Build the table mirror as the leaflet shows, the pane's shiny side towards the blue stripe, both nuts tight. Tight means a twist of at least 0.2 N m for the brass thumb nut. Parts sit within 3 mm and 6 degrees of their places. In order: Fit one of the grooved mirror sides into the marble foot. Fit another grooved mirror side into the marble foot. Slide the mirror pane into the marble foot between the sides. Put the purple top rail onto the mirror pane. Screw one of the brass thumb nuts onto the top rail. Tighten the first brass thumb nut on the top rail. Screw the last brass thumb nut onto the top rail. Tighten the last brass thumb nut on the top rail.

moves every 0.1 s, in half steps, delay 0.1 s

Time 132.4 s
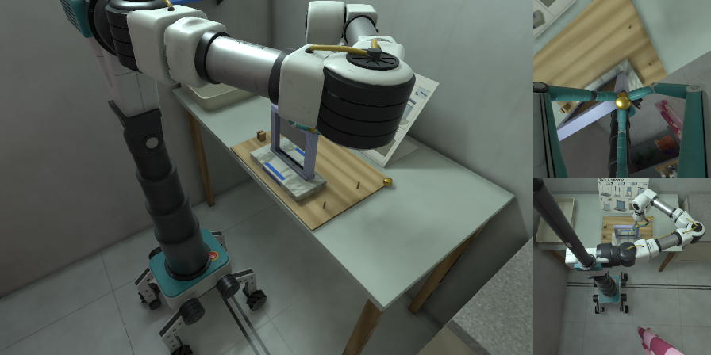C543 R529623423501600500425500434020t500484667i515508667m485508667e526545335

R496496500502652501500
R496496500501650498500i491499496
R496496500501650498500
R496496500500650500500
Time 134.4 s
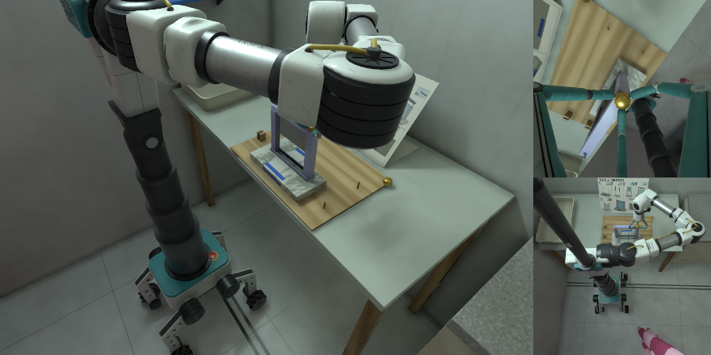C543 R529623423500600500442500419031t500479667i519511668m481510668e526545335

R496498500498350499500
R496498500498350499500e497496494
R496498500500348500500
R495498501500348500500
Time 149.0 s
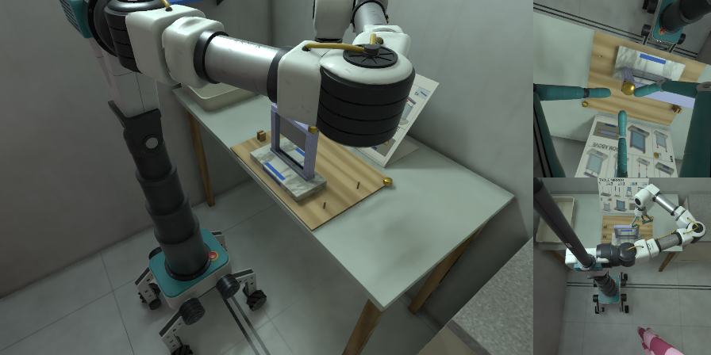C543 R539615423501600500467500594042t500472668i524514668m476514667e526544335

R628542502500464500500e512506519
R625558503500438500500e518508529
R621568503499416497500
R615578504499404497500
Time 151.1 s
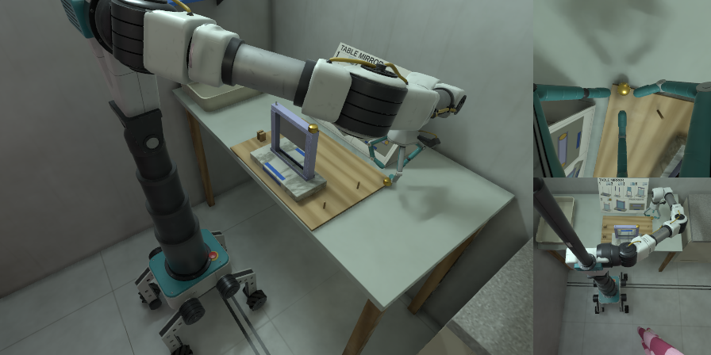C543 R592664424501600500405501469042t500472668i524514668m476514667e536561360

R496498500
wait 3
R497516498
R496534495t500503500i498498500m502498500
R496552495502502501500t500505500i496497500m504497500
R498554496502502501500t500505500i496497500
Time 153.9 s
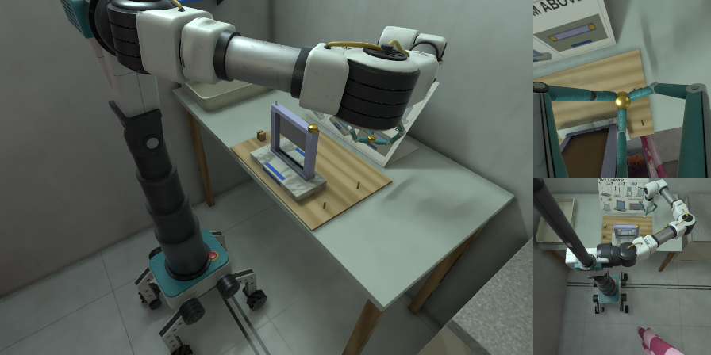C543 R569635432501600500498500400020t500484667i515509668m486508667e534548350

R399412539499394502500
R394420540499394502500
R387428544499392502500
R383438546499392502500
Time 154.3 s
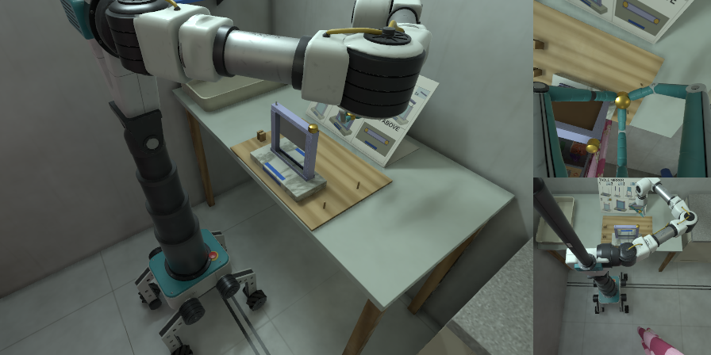C543 R550618440500600500564500424020t500484667i515509668m486508667e535544352

R381448547500394500500
R375458548499394502500
R373468549499394502500e518490549
R373480549499394502500e518490561
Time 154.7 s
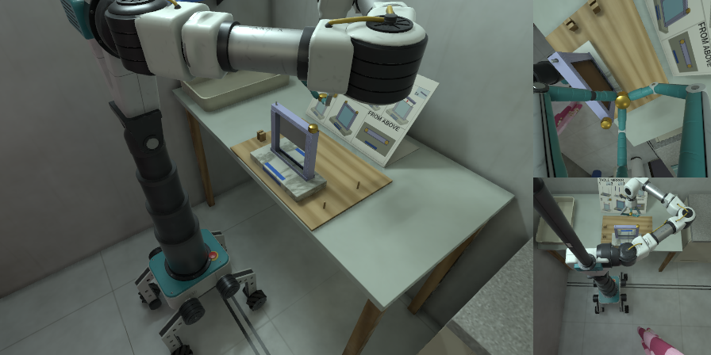C543 R532611447500600500595500470020t500484667i515509668m486508667e538542360

R375496548500396500500e518496568
R382514545500400500500e515504573
R403532536499412502500
R429542526501430503500
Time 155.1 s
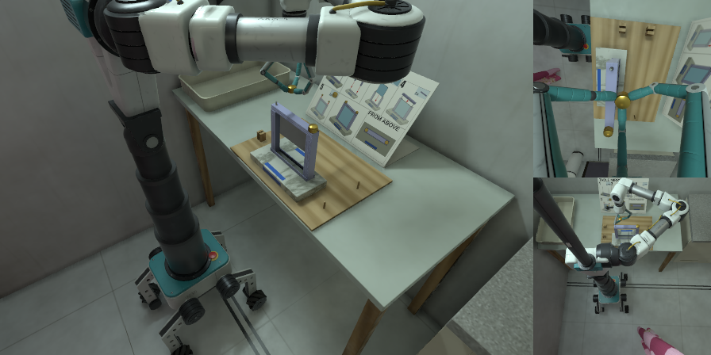C543 R511612455501600500595499531020t500484667i515509668m486508667e541542374

R461538515501456503500
R481528505
R493514500
hold
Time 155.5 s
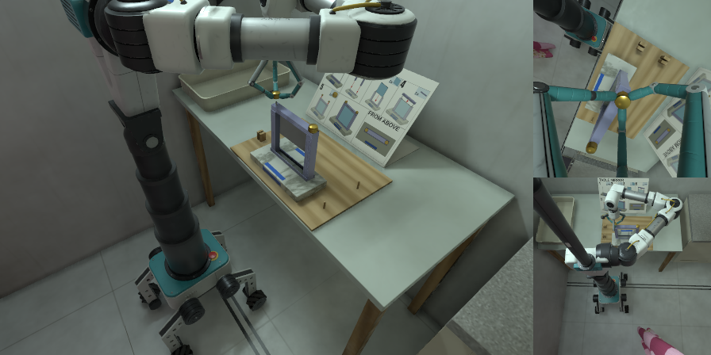C543 R504618457500600500584500554020t500484667i515509668m486508667e541545377

R498500499
hold
hold
R497498501
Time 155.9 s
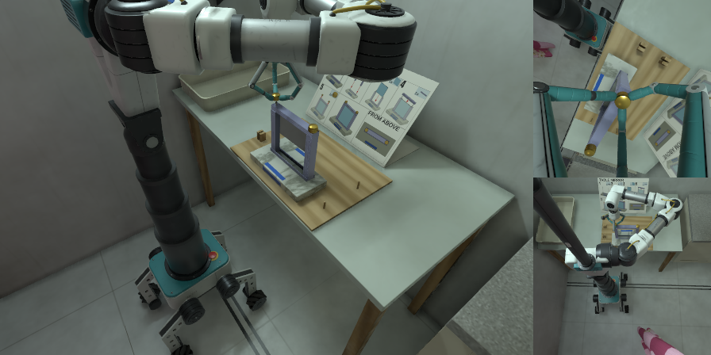C543 R504619457499600500584500554020t500484667i515509668m486508667e541545377

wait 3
R496498502
Rt500505498i492494495m507497496
hold
R497498501
hold
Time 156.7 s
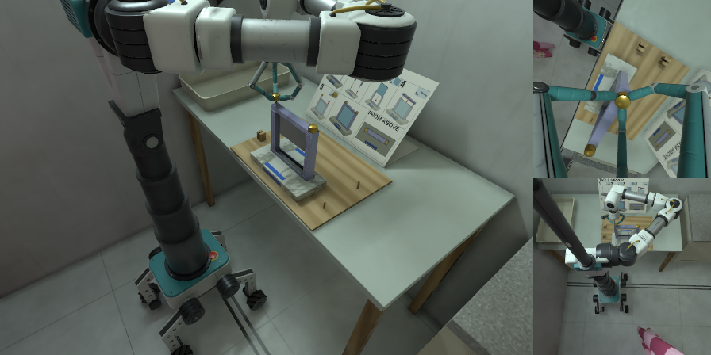C543 R504619457499600500584500554020t500484667i515509668m486508667e541545377

hold
R497504501499474497500
R498508499499444497500
R498512499499408497500
R497510501498386499500e501502491
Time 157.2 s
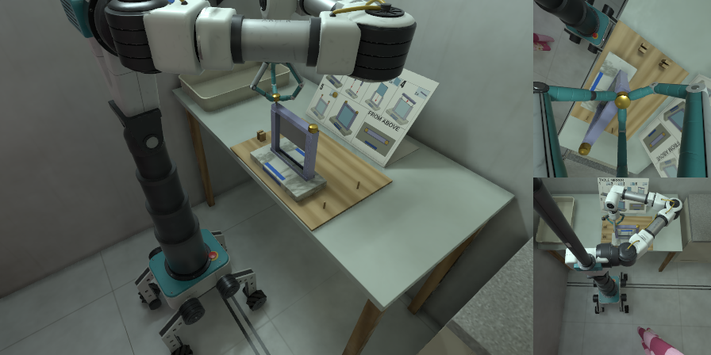C543 R505620457500600500572500569020t500484667i515509668m486508667e541546377

R497508501498374499500e501500491
R497506501500374500500e499496490
R497506501500396500500
R497506501500424500500
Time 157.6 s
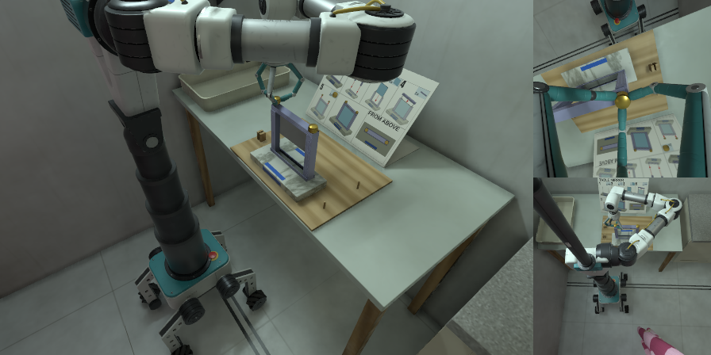C543 R505622457500600500501500600020t500484667i515509667m486508667e541545377

R497504501498458499500
hold
hold
hold
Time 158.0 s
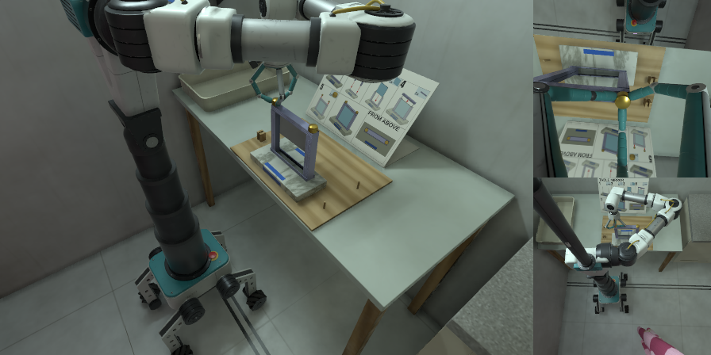C543 R505623458501600499483501598020t500484667i515509667m486508667e541545378

hold
R497500498502550501500
R497500498502600501500
R495500497502636501500
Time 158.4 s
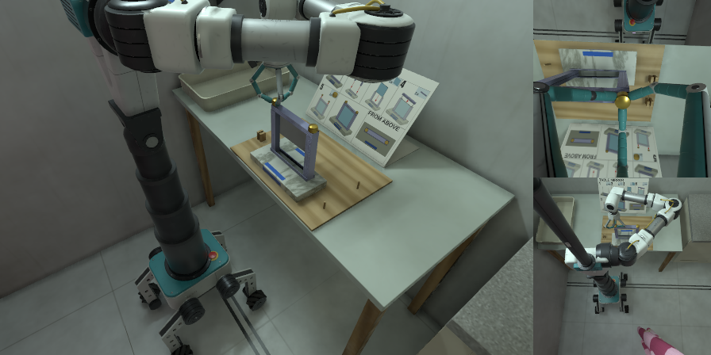C543 R505623457500600500507500600020t500484667i515509667m486509666e541546377

R495500497502646501500e497504489
R496500500502650501500
R496500500502650501500
R496498500500652500500
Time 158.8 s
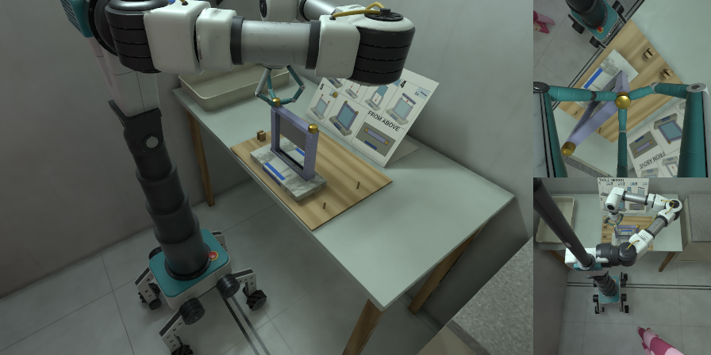C543 R505623457500600501581500559020t500484667i515509667m487509666e541547377

R496500500500650500500e499502495
R496500500500650500500
R497498501500650500500
R497498501500652500500
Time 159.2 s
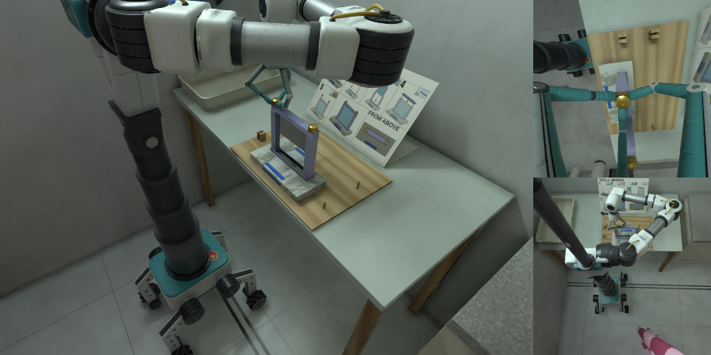C543 R504623457500600500596500474020t500484667i516508667m487508666e541548377

R497498501500652500500
R497498501500650500500e499504495
R499500502500650500500i490495495
R499500502500650500500
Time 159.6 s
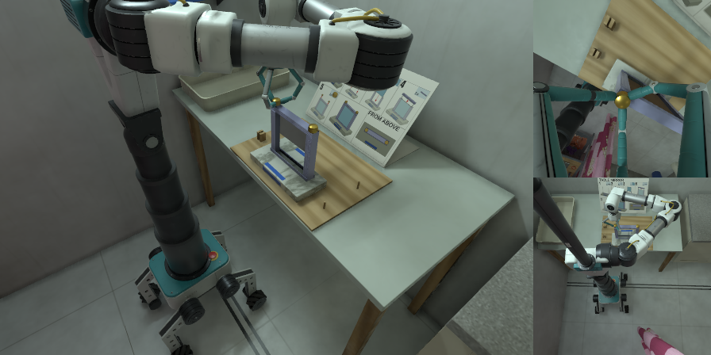C543 R504623458500600500539500408020t500484667i515508667m487508666e541549377

R499498502500652500500
R500498500500652500500e499504490
R500500500500652500500
R500500500500650500500
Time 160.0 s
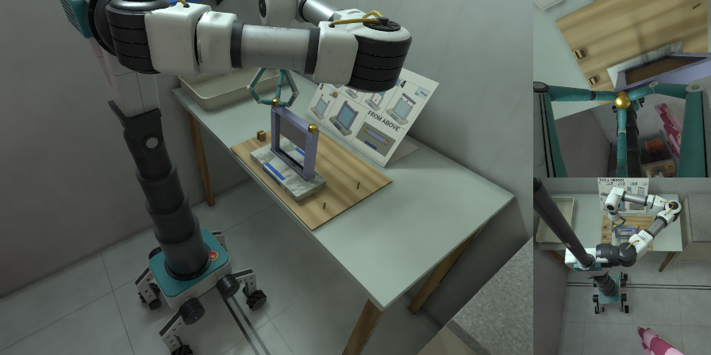C543 R504623458500600500452500412020t500484667i514509667m486508666e541550377

R498500499500650500500e500506488
R499498497502650501500
R499498497502650501500
R499500497500650500500
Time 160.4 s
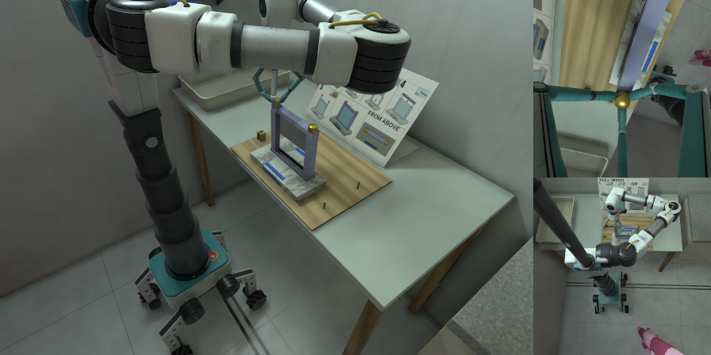C543 R505623458500600501400500493020t500484667i514509667m486508666e541551377

R499500497499650502500e499506490
R499500497499652502500
R498500496502634501500t500504498i494496496m505497498
R498498496500552500500t500501500i498498499m502499500
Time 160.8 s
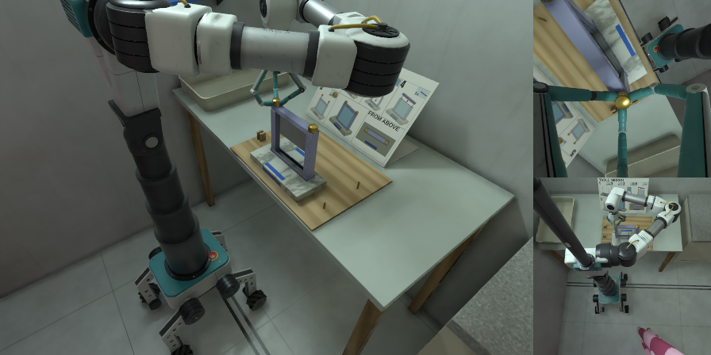C543 R505623458500600501428500569020t500484667i514510667m486509666e541552377

R497496498500456500500t500499500i500499500m499500500e500494493
R497496498500384500500t500498500i501500500m499500500
R497496501500356500500t500497500i502500500m499501499
R497498501500350500500t500497500m499502499
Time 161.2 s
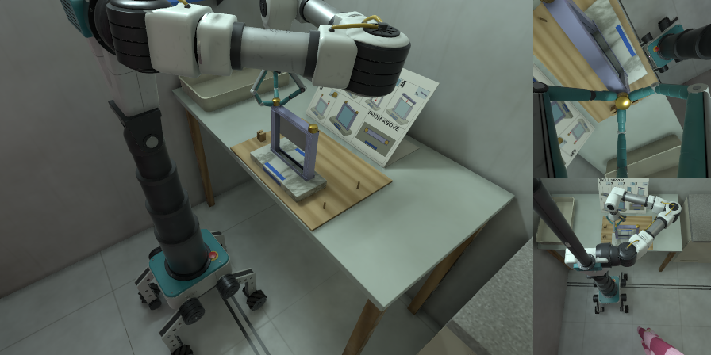C543 R505623457500600500401500515025t500482667i516510668m483510667e541551376

R497498501501350498500t500497500i503501499m498502499e500492493
R495498501501350498500i502501500
R495496501501350498500
R495498501500350500500t500499500m501500500
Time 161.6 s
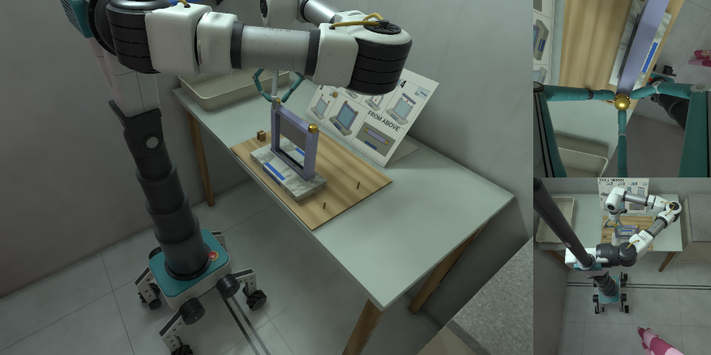C543 R505623457500600501419500441030t500479667i518511667m481511666e541550377

R496498502500350500500m501500501e499490497
R496498502501348498500m500500501
R496498502501348498500
R496498500501350498500
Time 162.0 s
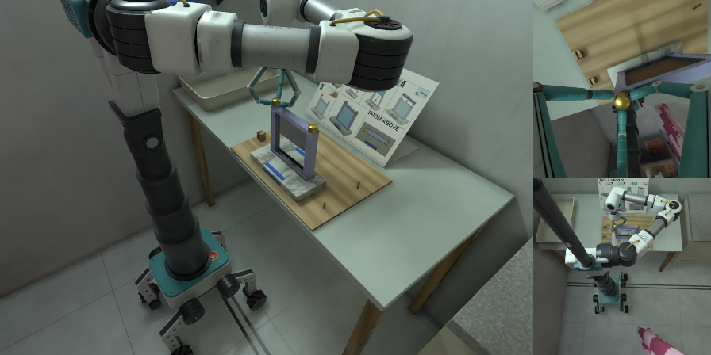C543 R505623458500600501496501400030t500479667i518511667m481511667e541549377

R496498500500350500500
R496498500500350500500e499492495
R496498500501350498500
R496498500501350498500
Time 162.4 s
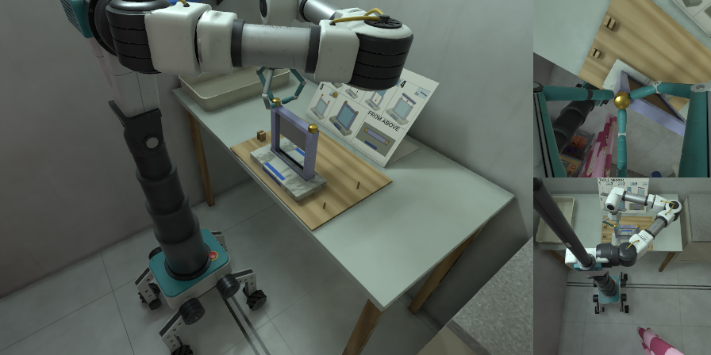C543 R505623458500600500575500434030t500479667i518511667m481511667e541548377

R496498500501350498500
R497498498500350500500
R498498499500350500500e499490490
R498498499498350499500
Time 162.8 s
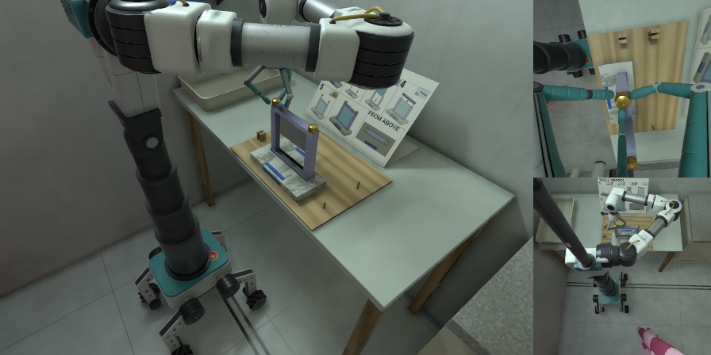C543 R504623457500600501598500518030t500479667i518511667m481511667e541548377

R497496501501350498500
R496498500501348498500
R497498501501348498500t500502500i498498500m502499500
R498498499498350499500t500505500i496497500m504497500e501494491
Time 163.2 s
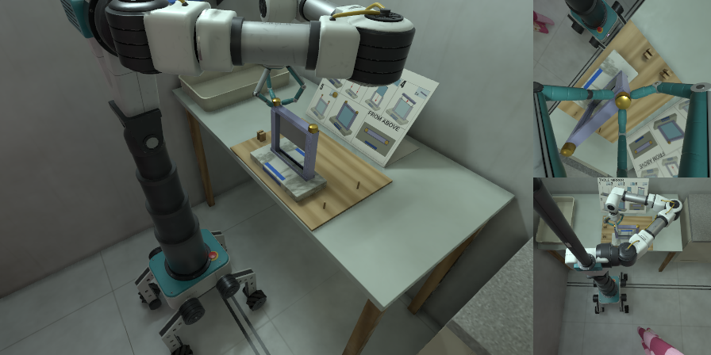C543 R505623457500600501537499593028t500480667i517510667m482511667e541547376

R498498499498358499500i496497500
R497498501498400499500t500505500i500500499m504498500
R497498501500446500500t500505500i501501499m500501500
Rt500501499i498499499m502500499
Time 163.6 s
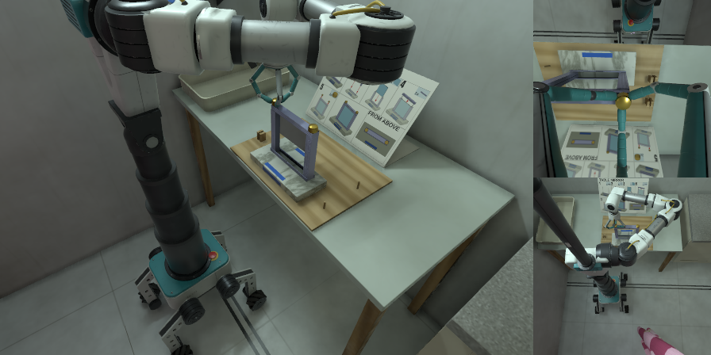C543 R505623457500600500484500599022t500485668i517510667m484508668e541546377

Rt500502498i494496498m505498497
Rt500503497i492495497m508496496
R497498501501510498500t500503498i494497497m506497497
R496498500500550500500
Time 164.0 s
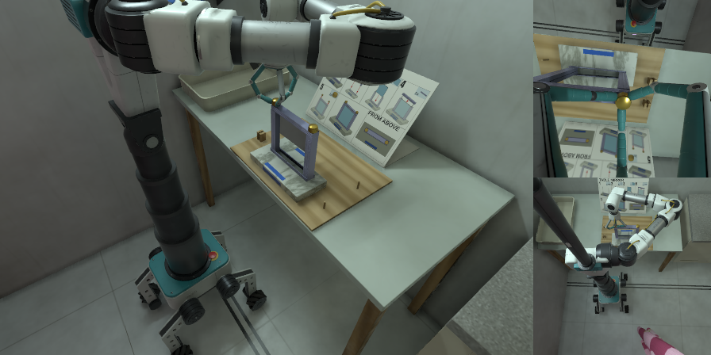C543 R505623457500600501483499599020t500485667i515509667m485508667e541546377

R496498500500598500500
R496498500500632500500m506497497e499500495
R495498501500646500500t500503498i493497497
R496496502500650500500t500504498i492497497m507496497
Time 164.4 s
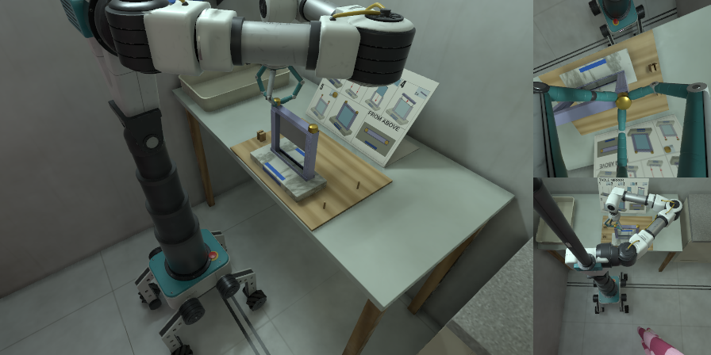C543 R504623457500600501557499582020t500485666i516508667m485508667e541546377

R496498502499652502500i491497496m507496496
R497498501499652502500t500505498
R497498501500650500500m507496496e500504488
R497498501500650500500
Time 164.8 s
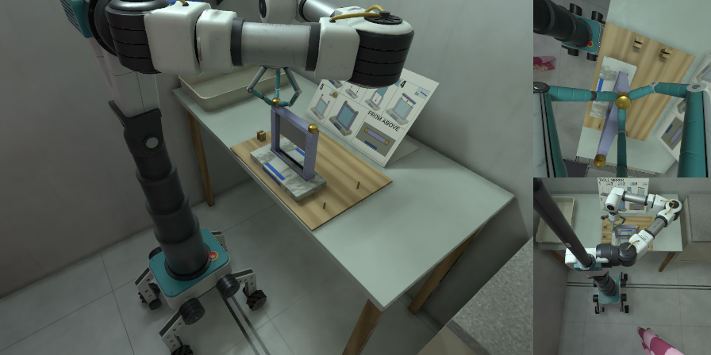C543 R504623457500600500600500507020t500485667i516508667m485508667e541548377

R499498502500650500500
R499498502502650501500e498500492
R500498500500650500500
R500498500500652500500
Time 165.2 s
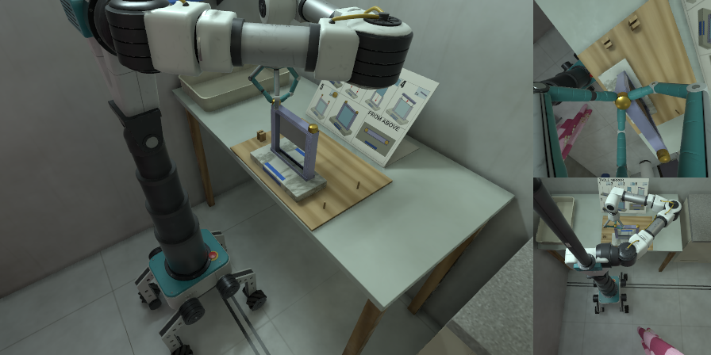C543 R504623458500600500568500426020t500485667i515508667m485507667e541548377

R500498500500652500500
R500498500502652501500
R499498497500650500500
R499498497500650500500e499502490
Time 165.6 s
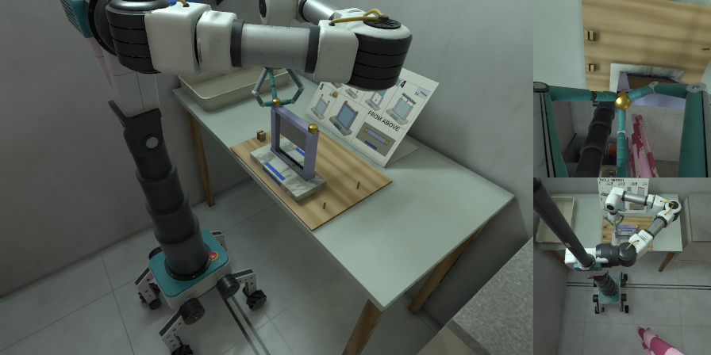C543 R504623458500600501495501400020t500485667i515508667m485507667e541550377

R499498497500650500500
R499498497500650500500
R498498496500650500500
R498498496500650500500e499504490
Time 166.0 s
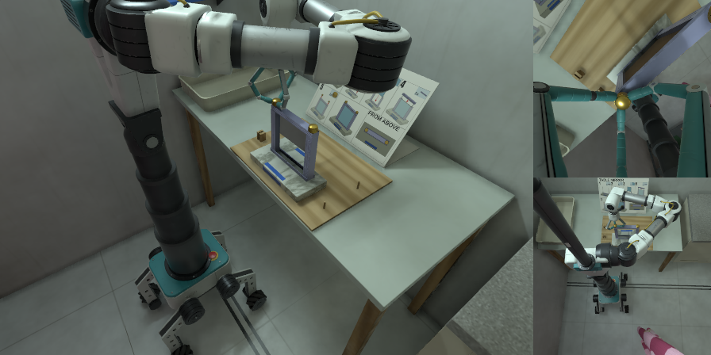C543 R505623458500600500419500441020t500485667i515508667m484507667e541551377

R498498496500650500500
R498498496500652500500
R497498498500652500500
R495498497500650500500e500504488
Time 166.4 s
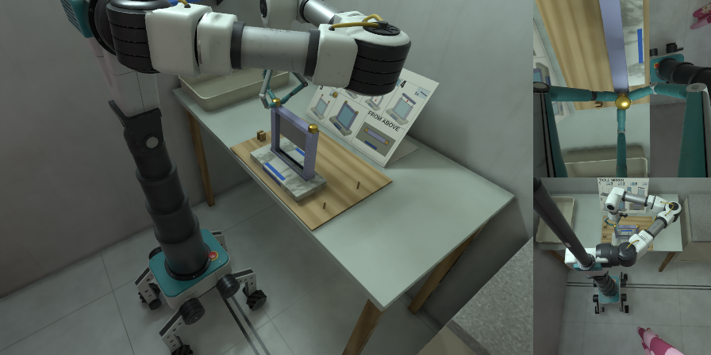C543 R505623458500600500404500527020t500485667i515509667m484508667e541552377

R495498497500634500500t500503498i494498497m506497497
R497498498500550500500t500501499i498499499m502499499
R496496500500456500500t500499500i501500500m499500500
R497496501500386500500t500498500i501500500
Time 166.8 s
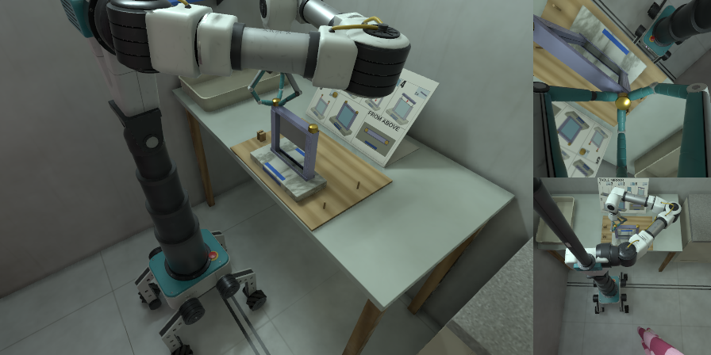C543 R505623457500600500417500555022t500484667i515510667m483507667e541552376

R497498501500358500500t500498500i502500500m499502500
R496498502501350498500t500497500i502501500m499502500e501490491
R496498502501350498500t500497500i503502500m498502500
R496496502501350498500i502501500
